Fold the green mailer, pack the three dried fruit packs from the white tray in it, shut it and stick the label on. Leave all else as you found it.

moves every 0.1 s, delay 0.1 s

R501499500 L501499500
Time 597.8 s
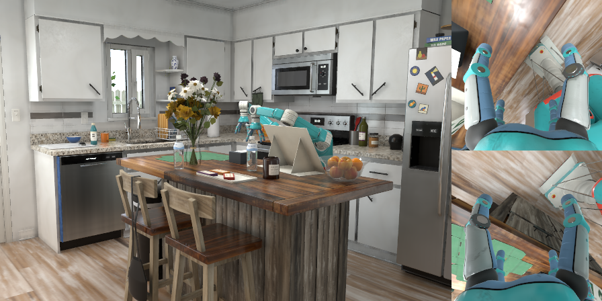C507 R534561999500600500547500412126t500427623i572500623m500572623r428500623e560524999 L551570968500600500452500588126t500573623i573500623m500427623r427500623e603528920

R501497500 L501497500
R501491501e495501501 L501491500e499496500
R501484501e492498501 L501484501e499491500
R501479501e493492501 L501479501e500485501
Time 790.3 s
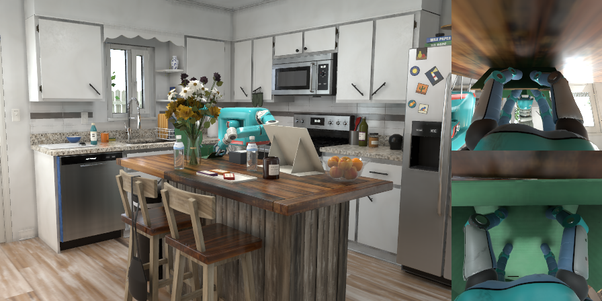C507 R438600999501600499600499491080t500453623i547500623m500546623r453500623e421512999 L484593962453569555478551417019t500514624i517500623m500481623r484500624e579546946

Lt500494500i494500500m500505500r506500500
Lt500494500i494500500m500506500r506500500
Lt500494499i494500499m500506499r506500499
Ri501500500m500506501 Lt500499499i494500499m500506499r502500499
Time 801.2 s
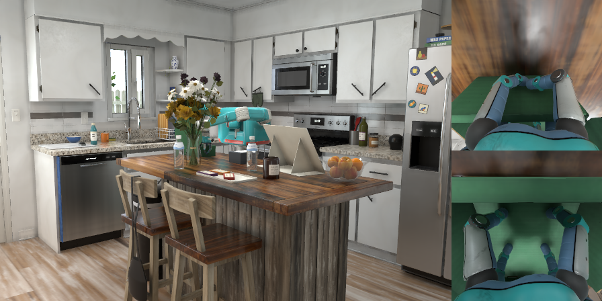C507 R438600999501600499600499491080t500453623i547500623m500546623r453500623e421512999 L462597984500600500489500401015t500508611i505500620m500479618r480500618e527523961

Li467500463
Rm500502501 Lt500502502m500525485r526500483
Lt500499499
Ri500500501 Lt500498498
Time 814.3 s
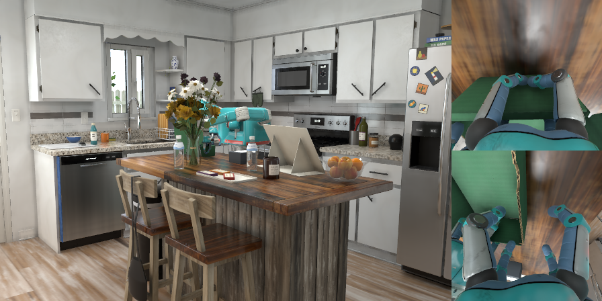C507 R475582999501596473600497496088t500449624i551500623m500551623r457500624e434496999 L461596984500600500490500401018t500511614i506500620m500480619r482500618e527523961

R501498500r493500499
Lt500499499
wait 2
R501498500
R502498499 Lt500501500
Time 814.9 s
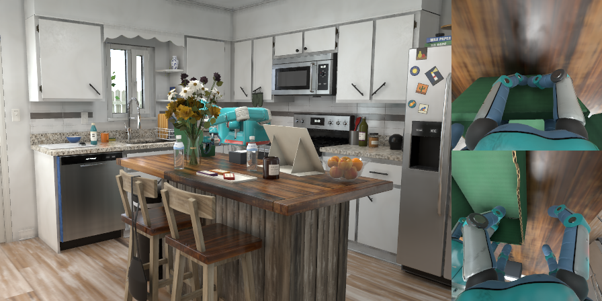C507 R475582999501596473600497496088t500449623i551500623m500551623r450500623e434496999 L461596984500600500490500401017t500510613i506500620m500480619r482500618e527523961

R502499500
R501501501
R501503501
R501504501
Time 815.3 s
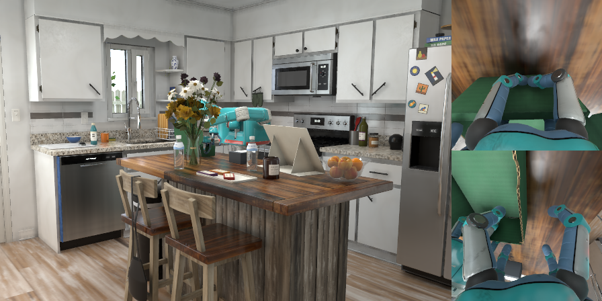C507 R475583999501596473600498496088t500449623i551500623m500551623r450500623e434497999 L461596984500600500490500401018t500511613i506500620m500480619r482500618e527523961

R501504501
R500505501e503499498
R500505502e502500498
R500505502
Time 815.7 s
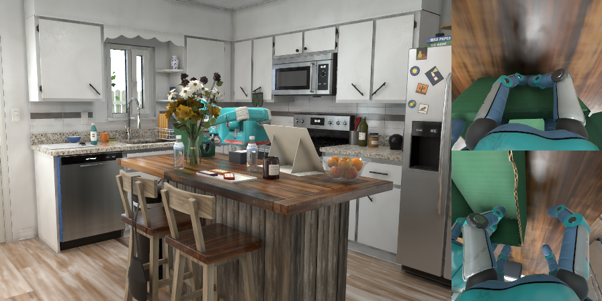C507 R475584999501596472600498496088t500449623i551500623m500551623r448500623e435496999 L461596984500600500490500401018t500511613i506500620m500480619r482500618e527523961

R499504502
Rr503500501
hold
Rr504500501
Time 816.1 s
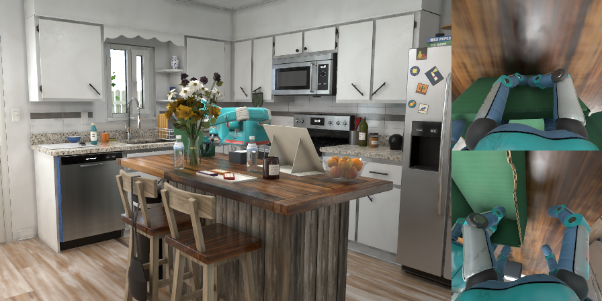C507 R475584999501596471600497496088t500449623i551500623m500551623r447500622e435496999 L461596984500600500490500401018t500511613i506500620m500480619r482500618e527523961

hold
Rr505500502
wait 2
Rr506500502
Rr506500501
hold
Rr506500501
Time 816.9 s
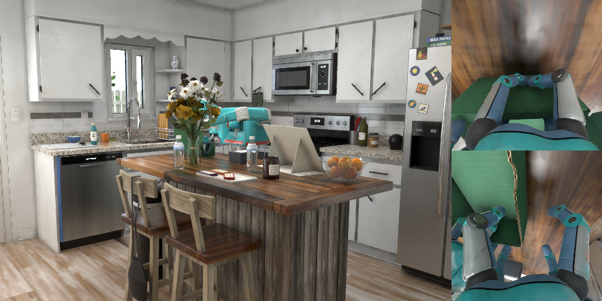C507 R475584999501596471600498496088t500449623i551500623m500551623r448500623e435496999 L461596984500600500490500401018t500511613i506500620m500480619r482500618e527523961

Rr506500501
Rr507500501
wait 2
R500506502
R500507503r507500501
R499508503
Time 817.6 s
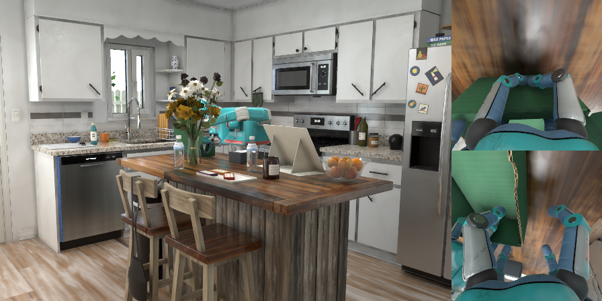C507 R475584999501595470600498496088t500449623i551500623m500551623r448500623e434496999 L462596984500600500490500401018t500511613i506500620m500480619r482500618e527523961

R499509503r508500501
R498511503
R498512504
R498512504r510500502
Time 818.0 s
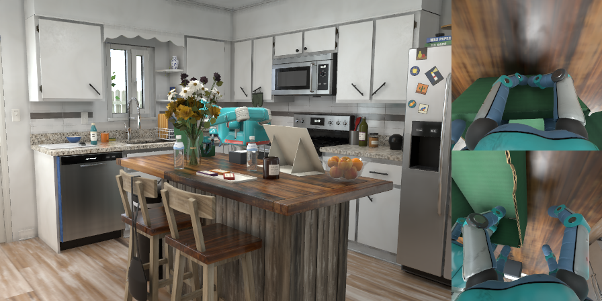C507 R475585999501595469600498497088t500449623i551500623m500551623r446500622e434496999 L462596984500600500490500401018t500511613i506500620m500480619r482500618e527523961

R498513503r512500502
R497513503
R497514503r514500503
Rr516500503
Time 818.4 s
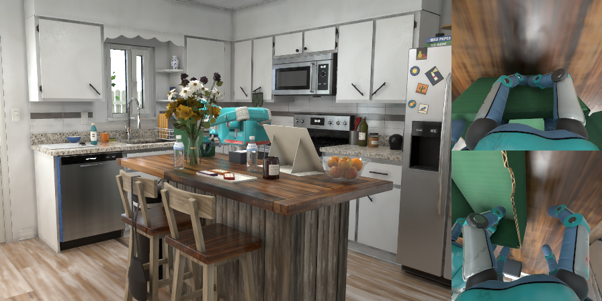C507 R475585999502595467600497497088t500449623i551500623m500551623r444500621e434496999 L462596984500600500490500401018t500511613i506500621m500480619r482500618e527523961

hold
Rr518500503
Rr519500503
Rr520500503
R496514503r521500503
R496515503r522500503
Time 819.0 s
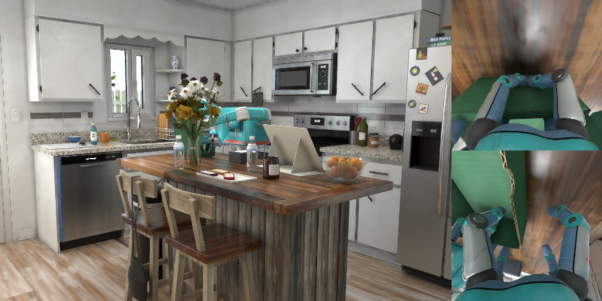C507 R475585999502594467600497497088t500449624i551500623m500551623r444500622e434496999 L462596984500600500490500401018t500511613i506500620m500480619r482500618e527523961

R496516503r523500503
R496517504
Rr525500502
R495518504r526500502
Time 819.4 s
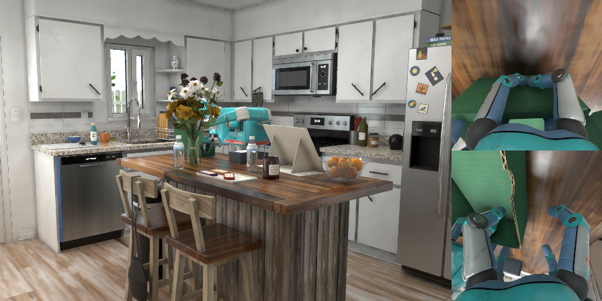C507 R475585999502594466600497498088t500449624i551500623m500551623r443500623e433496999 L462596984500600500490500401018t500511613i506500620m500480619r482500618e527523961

Rr528500502
Rr529500501
Rr530500501
Rr531500501
R496517503r532500500
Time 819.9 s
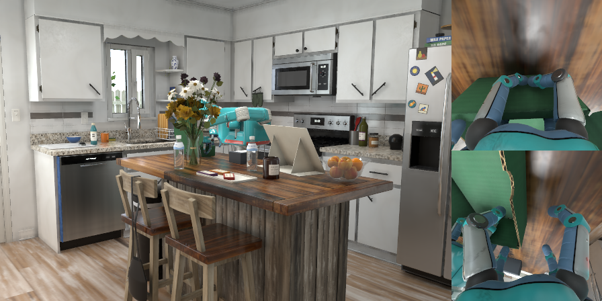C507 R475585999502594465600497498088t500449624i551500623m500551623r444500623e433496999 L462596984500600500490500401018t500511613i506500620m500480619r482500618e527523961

Rr533500500
Rr533500499 Lt500525510i515500503m500483505r484500505
Rr534500499 Lt500513510i523500503m500495506r492500506
Li527500503m500494506r490500507
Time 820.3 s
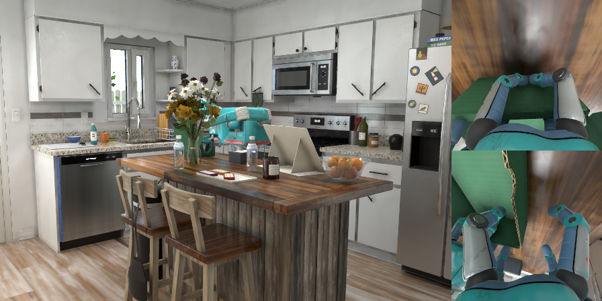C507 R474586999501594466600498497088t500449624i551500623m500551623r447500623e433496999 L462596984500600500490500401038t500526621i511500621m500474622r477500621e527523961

Rr532500498 Li520500502m500500502r497500503
Li505500500m500502499r502500500
Li497500500m500502499
Rr532500498 Li495500500
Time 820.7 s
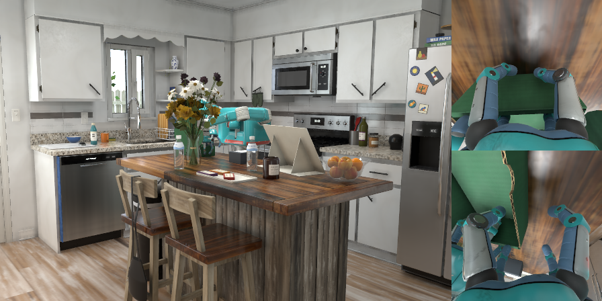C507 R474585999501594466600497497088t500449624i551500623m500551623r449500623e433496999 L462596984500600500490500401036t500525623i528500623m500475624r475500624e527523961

Lr501500499
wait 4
L499500498
L498500498
hold
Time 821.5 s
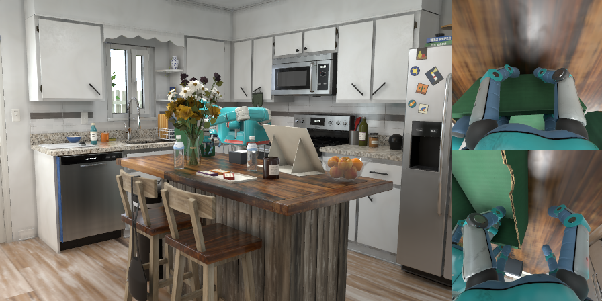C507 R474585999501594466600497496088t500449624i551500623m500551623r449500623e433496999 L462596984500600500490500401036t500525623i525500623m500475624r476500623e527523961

L499500499
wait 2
L500500498
L501500497
L502499497
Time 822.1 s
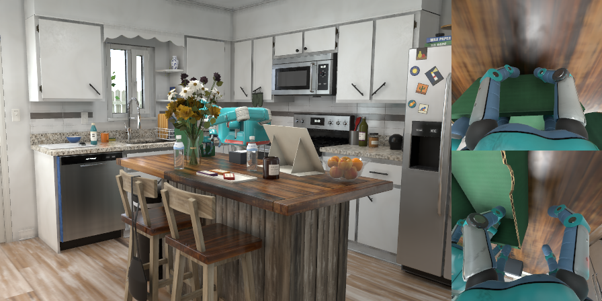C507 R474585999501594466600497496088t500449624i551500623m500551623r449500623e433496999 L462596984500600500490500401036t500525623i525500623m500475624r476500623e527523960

Lm500501499
L501500498
Lm500502499
Rr532500498
Lm500503499
hold
L499499500m500504499
L498499501
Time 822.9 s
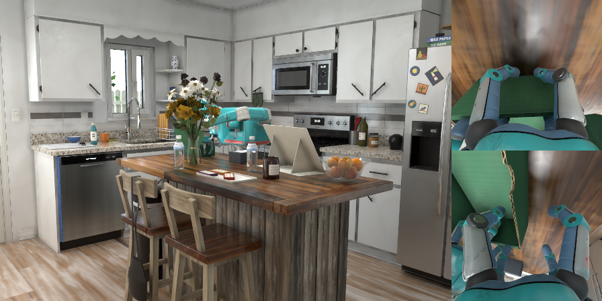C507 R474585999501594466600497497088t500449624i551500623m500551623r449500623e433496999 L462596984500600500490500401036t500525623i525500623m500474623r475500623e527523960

R499514504 L498500501
R500511504 L498500501m500503499
R501508503r532500497 L498499501
R501504503 Lm500499500
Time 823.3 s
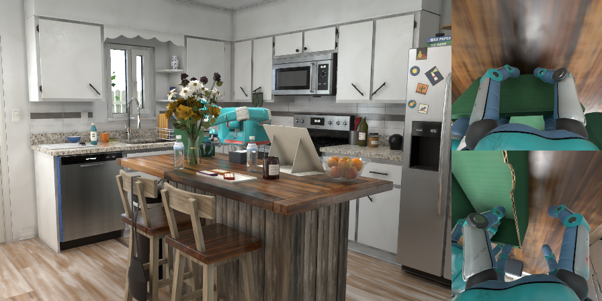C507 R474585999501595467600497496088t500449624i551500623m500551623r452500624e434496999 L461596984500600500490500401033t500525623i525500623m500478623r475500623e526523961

R502501504r529500497
R502499504
Rr521500497
R501498501r489500501
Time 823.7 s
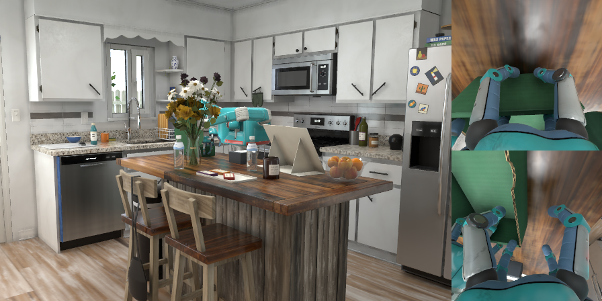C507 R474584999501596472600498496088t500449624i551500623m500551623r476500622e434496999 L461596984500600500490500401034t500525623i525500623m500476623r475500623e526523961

Rr479500502
Rr475500501
Rr482500500
Rr489500499
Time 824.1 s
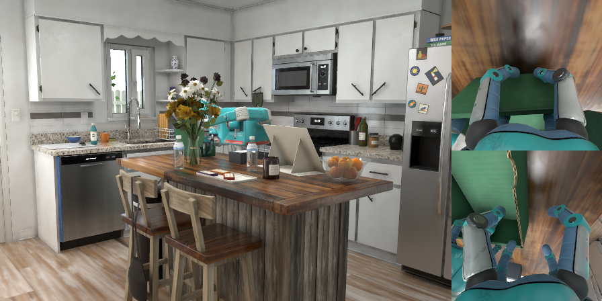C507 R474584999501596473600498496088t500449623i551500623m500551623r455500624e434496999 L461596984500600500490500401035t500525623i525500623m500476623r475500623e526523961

L501499501
L502499502
hold
hold
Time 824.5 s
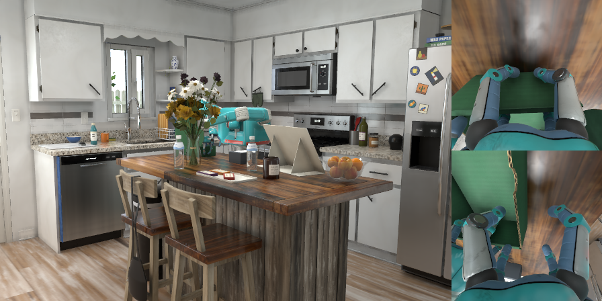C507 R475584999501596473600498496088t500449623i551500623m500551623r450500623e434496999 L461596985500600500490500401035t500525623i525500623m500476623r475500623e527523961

hold
R501486501t500508500i493500500m500493500r508500500 Lt500495500i495500500m500504501r505500500
R501472502t500513500i489500500m500488500r512500500
R496466507501500499500i489500500m500488500r512500500 Lt500495500i495500500m500504500r505500500
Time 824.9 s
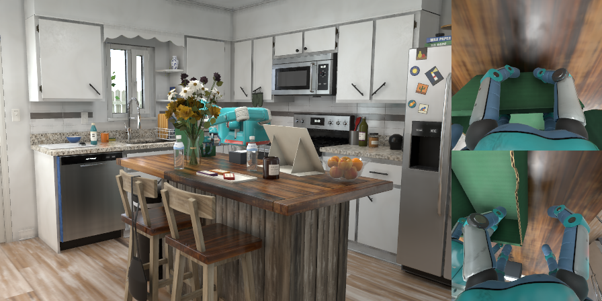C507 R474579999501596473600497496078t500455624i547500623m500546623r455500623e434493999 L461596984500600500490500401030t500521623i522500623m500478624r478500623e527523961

R489467512502500498500t500511500i488500500m500488500r512500500 Lt500495500i495500500m500506500r505500500
R477472518503500497500t500512500i488500500m500488500r512500500 Lt500495500i495500500m500506500r505500500
R467477524504499495500t500511500i488500500m500488500r512500500 L501499502t500495500i495500500r505500500
R463481527505499494500t500506500i494500500m500494500r505500500 L506498506500501500500t500494500i494500500m500506500r505500500
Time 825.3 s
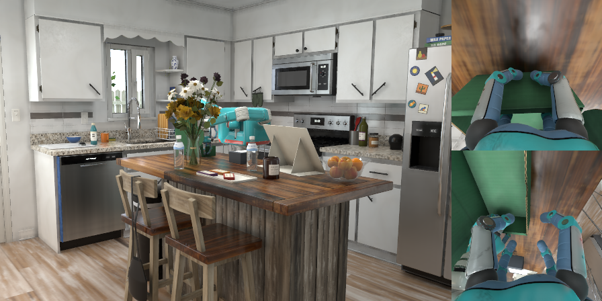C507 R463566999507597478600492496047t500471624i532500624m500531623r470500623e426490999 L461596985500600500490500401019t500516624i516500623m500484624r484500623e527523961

R463481527505499495500t500504500i494500500m500494500r505500500 L511497510500503500500t500500499i494500500m500501500r505500500
R464482528504494496500t500504499i495500499m500496499r504500499 L514498512500504500500i494500500m500501499r505500500
R465483529503488498500t500510497i487500496m500488496r512500496 L514500512500503500500t500501499i494500500r506500500
R470487529501481501500t500500499i498500500m500499500r501500500 L509500508500502500500t500495499i495500498m500507497r504500498
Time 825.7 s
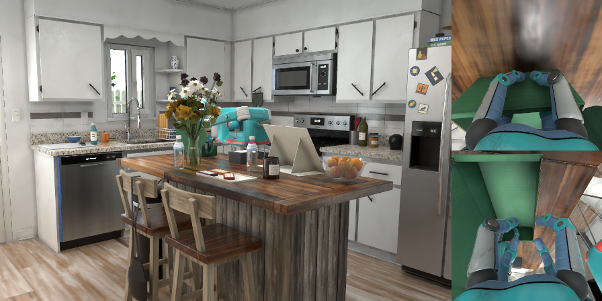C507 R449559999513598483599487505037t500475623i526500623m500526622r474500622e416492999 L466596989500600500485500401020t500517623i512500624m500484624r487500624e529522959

R475489527498475503500r499500501 Lt500488495i487500491m500516492r513500492
R479491526497473504500t500495501 Lt500483491i478500485m500524486r521500486
R482492524497475504500t500498501 Lt500482490i476500483m500527484r523500484
R489495515498484503500 Lm500525485
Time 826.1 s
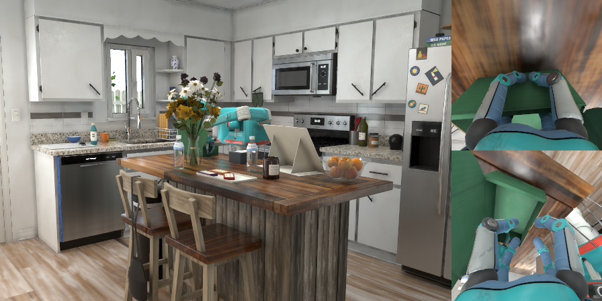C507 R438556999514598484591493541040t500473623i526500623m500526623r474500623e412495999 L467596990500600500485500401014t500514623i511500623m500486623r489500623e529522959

hold
R501499500 Lt500484491
hold
R501499501500500500500 Lt500488494i482500489m500519490r517500490
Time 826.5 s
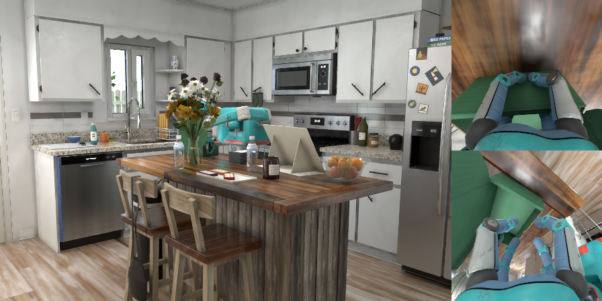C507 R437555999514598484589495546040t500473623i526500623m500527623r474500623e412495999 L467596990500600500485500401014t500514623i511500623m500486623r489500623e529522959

Lt500496498i493500497m500507497r506500497
Lt500501500i501500500m500499500r499500500
Lt500502500i502500500m500498500r498500500
Lt500503500i503500500m500497500r497500500
Lt500504499i504500499m500496499r496500499
Lt500512499i515500499m500488499r486500499
Lt500513500m500487499r487500500
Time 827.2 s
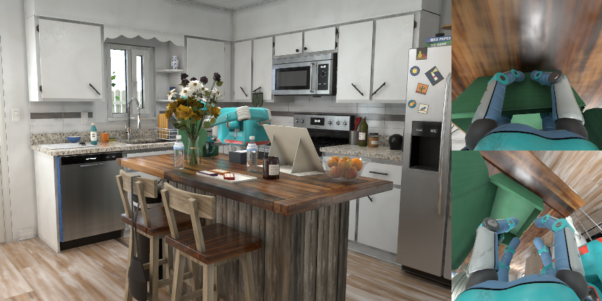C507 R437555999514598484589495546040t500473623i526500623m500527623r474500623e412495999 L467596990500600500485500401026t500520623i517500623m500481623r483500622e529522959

Lt500507501i510500501m500490500
Li504500501m500497501r495500501
Lt500498500
Lm500502500
L500497501
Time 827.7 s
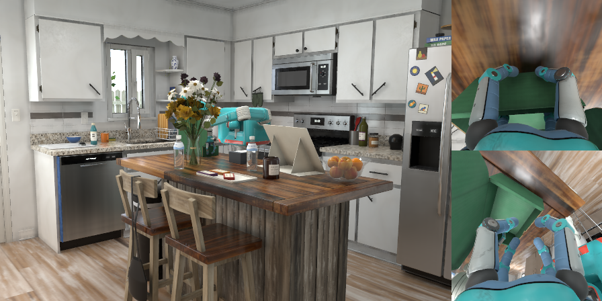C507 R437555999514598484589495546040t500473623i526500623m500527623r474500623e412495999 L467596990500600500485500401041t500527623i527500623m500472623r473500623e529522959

L501490501
L501481501
L501473500e502483501
L501469500
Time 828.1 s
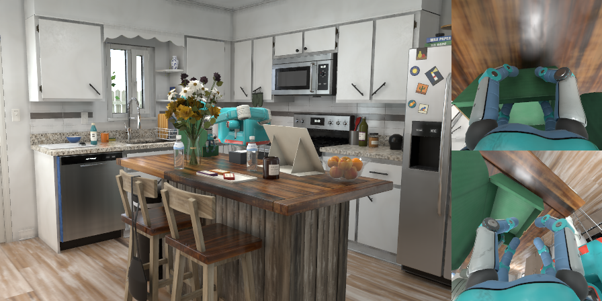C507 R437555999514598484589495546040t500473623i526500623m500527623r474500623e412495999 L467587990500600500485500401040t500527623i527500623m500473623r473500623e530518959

L501467501
L502467501500501500500
L505466502501506502500
L510464504503513504500
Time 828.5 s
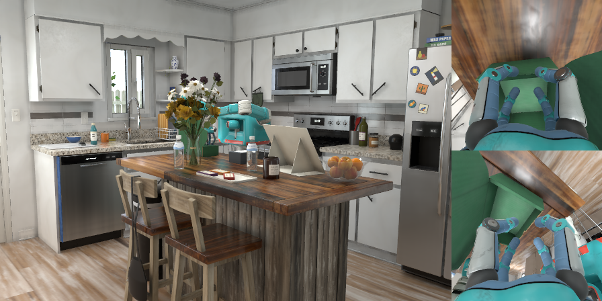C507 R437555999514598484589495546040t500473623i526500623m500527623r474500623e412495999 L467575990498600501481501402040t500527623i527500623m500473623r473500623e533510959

L514466506505519506500
L517468507506522508500
L518470508507524508500
L517472508506523508500
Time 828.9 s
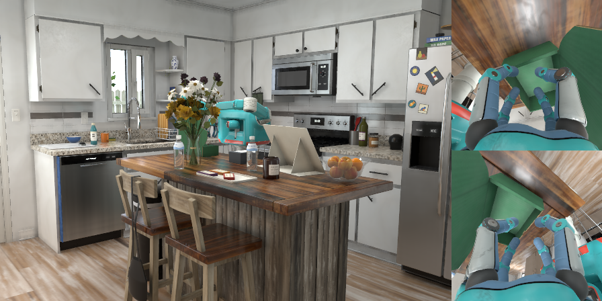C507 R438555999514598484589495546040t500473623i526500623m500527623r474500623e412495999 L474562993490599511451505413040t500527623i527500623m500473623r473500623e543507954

L510482505504514505500
L504493502
hold
L500499501500500500500
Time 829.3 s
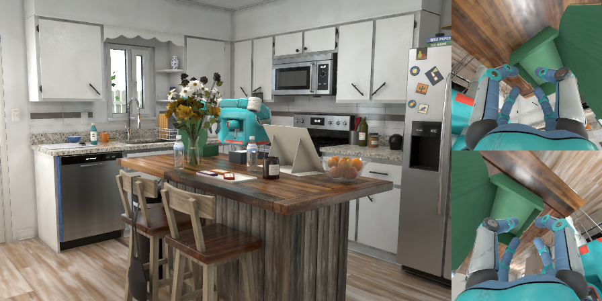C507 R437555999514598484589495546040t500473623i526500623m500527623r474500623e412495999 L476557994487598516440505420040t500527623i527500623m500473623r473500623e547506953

hold
B493500497
B482500491
B471500483
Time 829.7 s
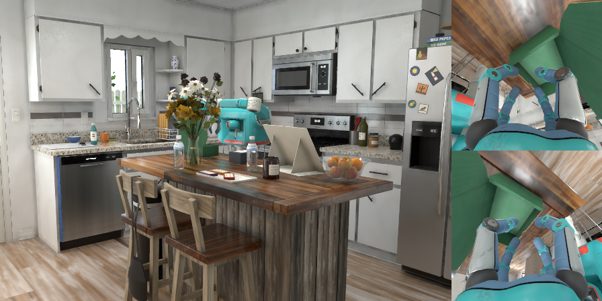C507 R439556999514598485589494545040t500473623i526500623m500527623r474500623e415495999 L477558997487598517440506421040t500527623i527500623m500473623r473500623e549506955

B460500476
R502498502 B450500470
B443500465
R501498502 L501498501 B438500460
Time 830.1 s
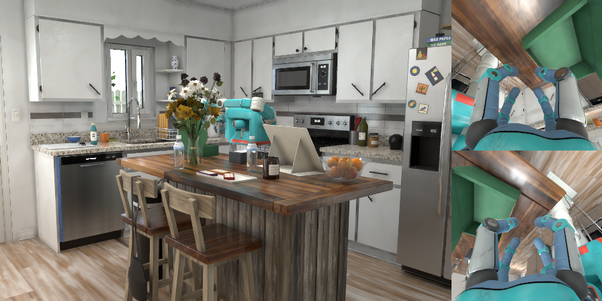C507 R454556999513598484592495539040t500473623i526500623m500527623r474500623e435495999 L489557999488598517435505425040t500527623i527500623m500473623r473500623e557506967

B436499457
B437499455
L500499500 B440499452
B446499453
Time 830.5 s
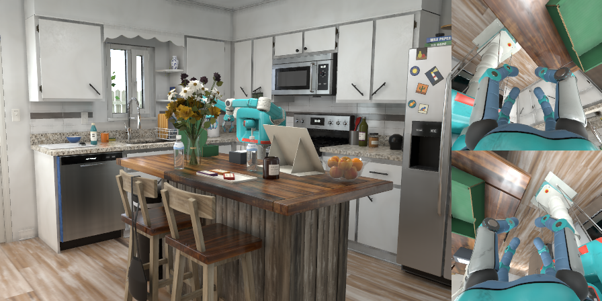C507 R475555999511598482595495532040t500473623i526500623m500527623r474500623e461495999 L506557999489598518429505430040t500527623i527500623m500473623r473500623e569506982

B455498455
B466498459
R499500499 B478498465
L499500499
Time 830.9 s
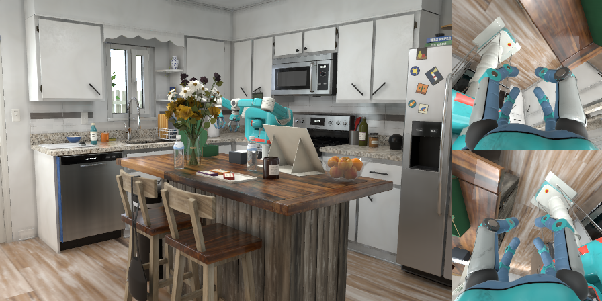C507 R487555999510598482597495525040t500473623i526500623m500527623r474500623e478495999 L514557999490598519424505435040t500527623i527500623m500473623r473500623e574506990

B499497480
B503497483
B506496480
B508495476
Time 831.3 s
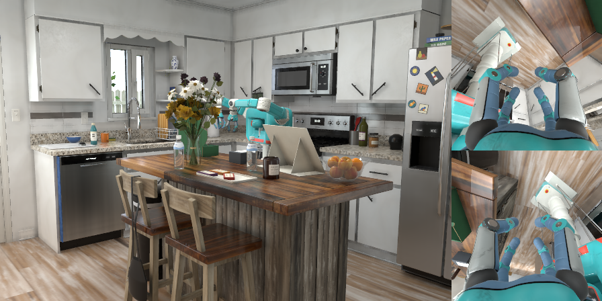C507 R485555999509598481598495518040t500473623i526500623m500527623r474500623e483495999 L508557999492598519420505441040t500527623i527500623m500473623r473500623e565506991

B510494472
B512493466
B514492460
B516490456
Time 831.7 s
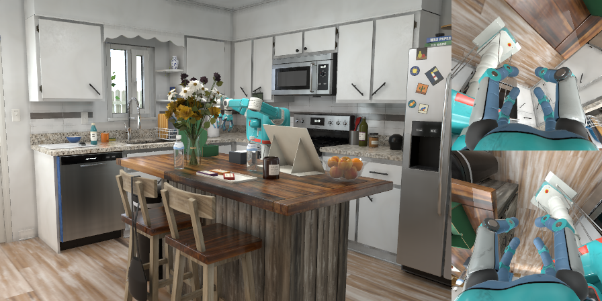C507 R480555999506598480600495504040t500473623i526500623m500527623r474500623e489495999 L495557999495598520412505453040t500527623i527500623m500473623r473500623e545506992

B518488453
L499499501 B520486453
R500499500 B522484451
B524482447
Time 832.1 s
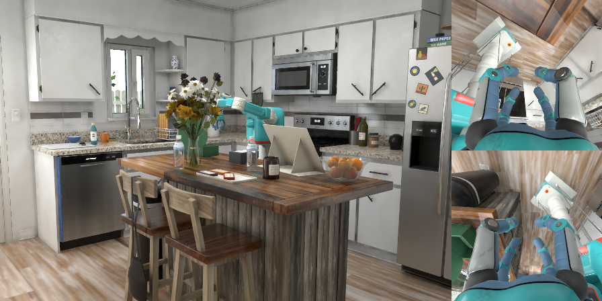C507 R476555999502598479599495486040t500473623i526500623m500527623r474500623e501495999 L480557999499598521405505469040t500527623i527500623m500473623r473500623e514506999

B525480444
R500499501 B526478441
B526476440
B526474439
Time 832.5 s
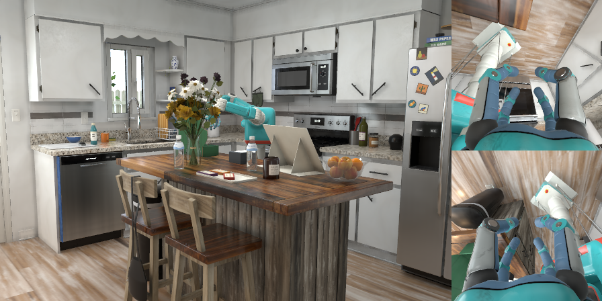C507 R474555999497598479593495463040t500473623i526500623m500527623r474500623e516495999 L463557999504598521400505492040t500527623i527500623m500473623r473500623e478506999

L501499500 B525471440
B525469440
B525467441
B524464442
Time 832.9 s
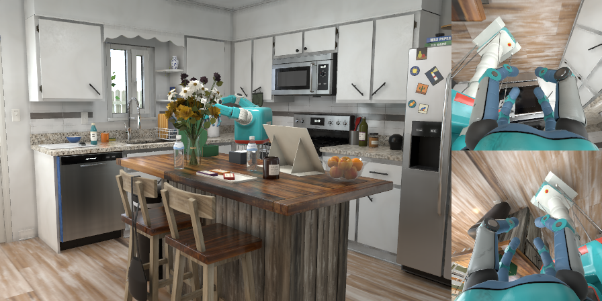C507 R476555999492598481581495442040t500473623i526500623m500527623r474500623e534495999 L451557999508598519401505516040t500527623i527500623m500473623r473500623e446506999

L500499501 B523462444
B521460448
B520457453
B519455458
